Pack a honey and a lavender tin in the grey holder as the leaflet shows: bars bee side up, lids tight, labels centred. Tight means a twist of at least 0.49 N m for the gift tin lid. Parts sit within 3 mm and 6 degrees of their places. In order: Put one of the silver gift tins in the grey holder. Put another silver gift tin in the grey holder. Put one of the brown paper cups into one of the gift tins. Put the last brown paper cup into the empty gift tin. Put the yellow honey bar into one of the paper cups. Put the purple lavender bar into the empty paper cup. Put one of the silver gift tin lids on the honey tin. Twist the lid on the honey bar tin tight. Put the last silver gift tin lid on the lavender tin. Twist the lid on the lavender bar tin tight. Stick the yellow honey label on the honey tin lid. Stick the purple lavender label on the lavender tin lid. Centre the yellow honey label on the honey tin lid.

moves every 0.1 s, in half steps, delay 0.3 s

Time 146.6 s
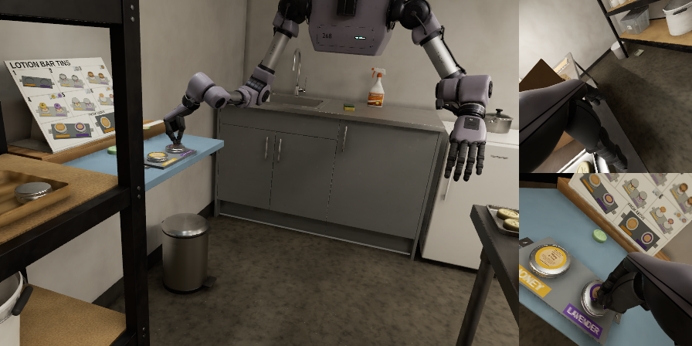C519 R431592590508600498403509523000t515539624i521549625m505548624r488543556l472540551e500551651 L630570488500600500543500590096t515512623i526395624m505394625r484394622l460398603e678538580

R500504500
R500504500
R500504500
R500506500
R500506500
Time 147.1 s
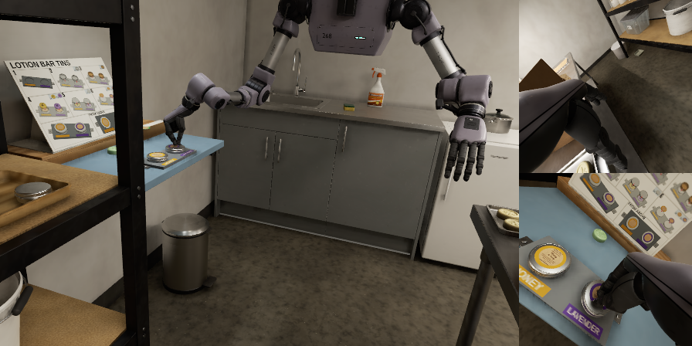C519 R430593591508600498403509523000t515539624i521549625m505548624r488543556l472540551e500551651 L630570488500600500543500590096t515512623i526395624m505394625r484394622l460398603e678538580

R500506500
R500500500
hold
hold
hold
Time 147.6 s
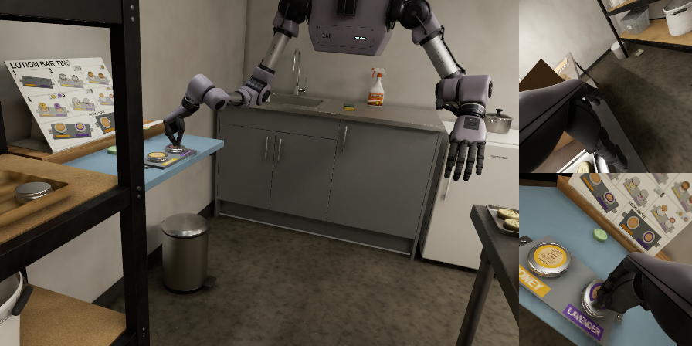C519 R430593591508600498403508523000t515539624i521549625m505548624r488543556l472540551e501551651 L630570488500600500543500590096t515512623i526395624m505394625r484394622l460398603e678538580

hold
hold
R500502500
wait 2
Rt502517494i499491496m500494497
Rt500499500i500499500m500499500
Ri500501500m500501500
R502504499
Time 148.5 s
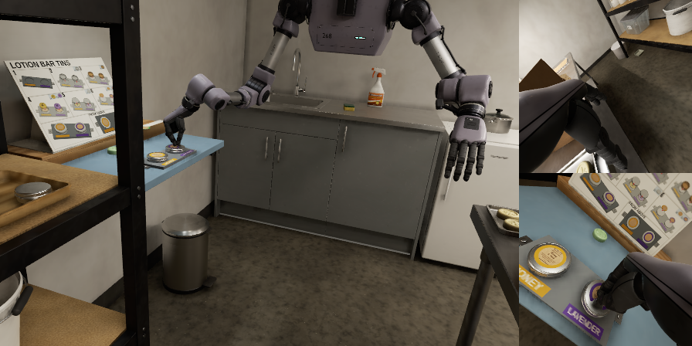C519 R430593591508600498403508523000t515539624i521549625m505548624r488543556l472540551e500551651 L630570488500600500543500590096t515512623i526395624m505394625r484394622l460398603e678538580

Rt500500499i500501500m500502500
Rt500499500i500501500
Rt500495500i501508501m500506500
Rt500491500i501513499m500510500r500498504l500499504
Rt501491500i501511500m500509501r500499505l501497505
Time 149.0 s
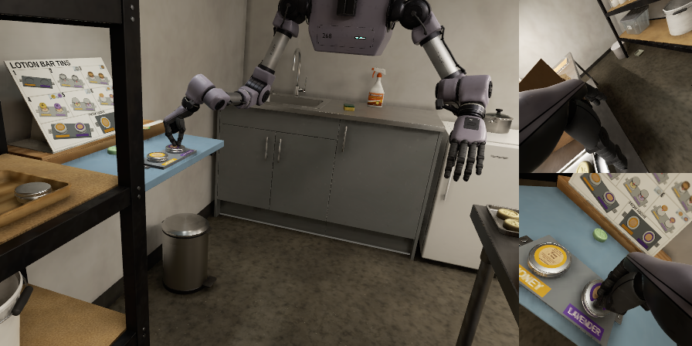C519 R430593591508600498403508523000t515537625i521550625m505550624r488543556l472540551e501551651 L630570488500600500543500590096t515512623i526395624m505394625r484394622l460398603e678538580

Rt500493500m500506501r500499505l501498506
Rt500495500i500506501r500499506l500499505
Rm500503501
Rt500501500m500502501r500499504l500500502
Rt500507499i500500501m500499500r500500501
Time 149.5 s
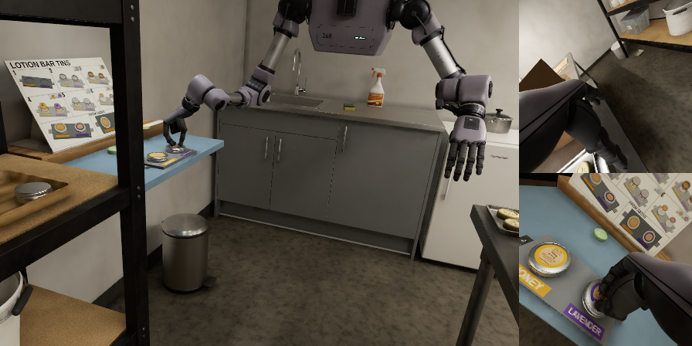C519 R430594590508600498403508523015t515529624i522559624m505559624r488541561l473538556e501551651 L630570488500600500543500590096t515512623i526395624m505394625r484394622l460398603e678538580

Rt500513498i500497500m500496499r500500497l500500498
Rt501516496i499494499m500494498r500500497
R500500500t501510497m500496498r500500497
Rt501504499m500498500r500500497l500500498
Rt500499501i500500501m500501501l500500498
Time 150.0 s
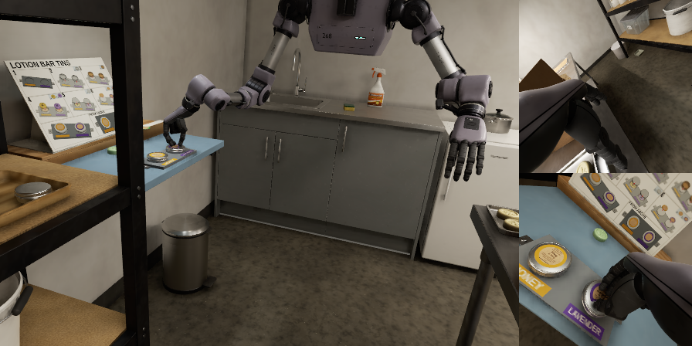C519 R430594591508600498403508523007t515536623i522560625m505558624r489540564l473538558e501551651 L630570488500600500543500590096t515512623i526395624m505394625r484394622l460398603e678538580

Rt500496501i500502501r500500497l500500498
Rt500496502m500501501r500501498l500501498
Ri500501500r500501500
R500502500t500494502i500503501m500505501r500499506l500500505
R500506500t500493502i500504501m500505501r500499506l500499505
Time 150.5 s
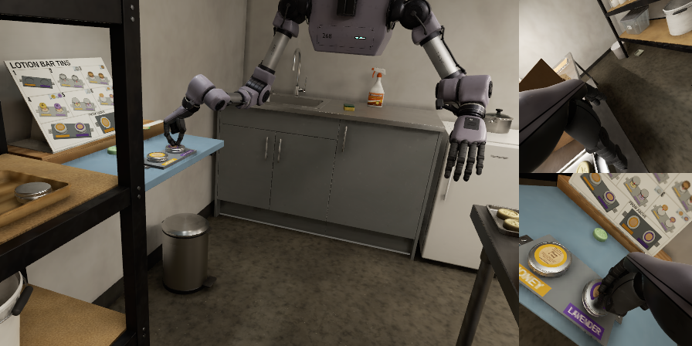C519 R430594591508600498403509523002t515539623i521557625m505556624r489540560l473538555e501551651 L630570488500600500543500590096t515512623i526395624m505394625r484394622l460398603e678538580

R502508499t500492501r500499506
R503510500t500492501i500502500l500500502
Rt500493501i500502500r500500501l500500501
hold
hold
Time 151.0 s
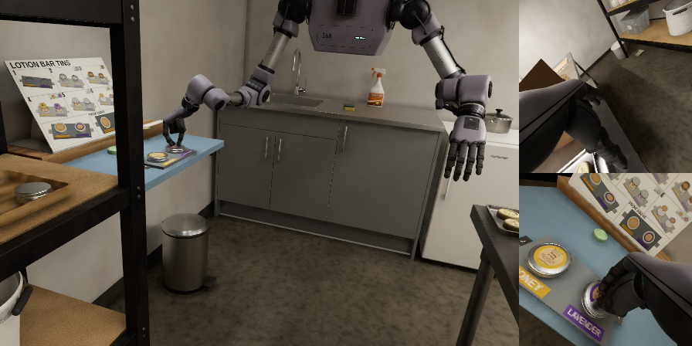C519 R430594590508600498403508523012t515533624i522560625m505561625r489540566l473538559e501551651 L630570488500600500543500590096t515512623i526395624m505394625r484394622l460398603e678538580

Rt499491500i500500501
Rt497481499i500500501
Rt496479499
Rt496476498i500503500
Rt497486499i500504501
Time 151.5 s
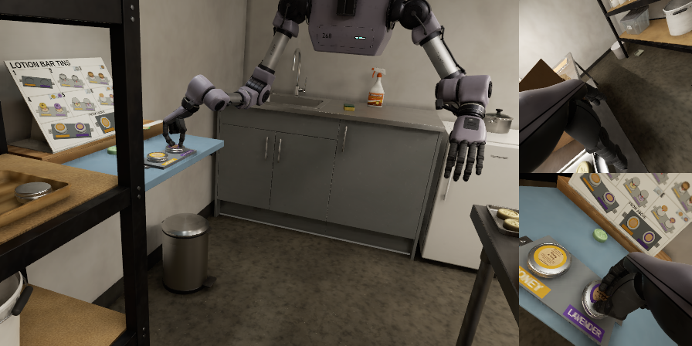C519 R430594590507600498403508523018t515527625i522560625m505560625r489540566l473538560e501551651 L630570488500600500543500590096t515512623i526395624m505394625r484394622l460398603e678538580

R506508500500500497500t499496499i500503500m500499500
Rt501504500
hold
Rt501504500
Rm500501500
